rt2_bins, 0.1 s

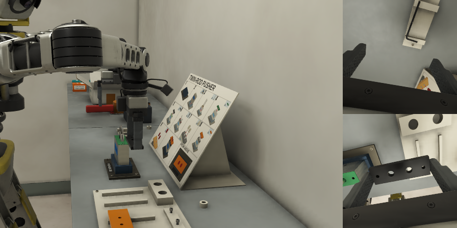R 368 -218 139, 0 0 -100, 0 -100 0, 95. L 383 256 142, 0 0 -100, 100 0 0, 110. Base. Camera 193 -1206 436, 26 94 -22, 97 -26 3

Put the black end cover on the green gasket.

0 126 148 135 128 128 128 47 128 128 128 128 128 128 1 128 128 128
